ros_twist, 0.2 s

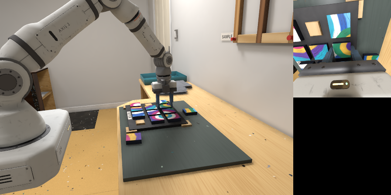R 591 303 840, 0 0 -100, 100 -9 0, 53. Base. Camera 311 -566 1156, 21 94 -28, 97 -23 -6

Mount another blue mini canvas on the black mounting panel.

twist: {linear: {x: 0.000, y: 0.000, z: 0.000}, angular: {x: 0.00, y: 0.00, z: 0.00}}
gripper: {position: 0.068}
cmd_vel: {linear: {x: 0.000, y: 0.000}, angular: {z: 0.00}}
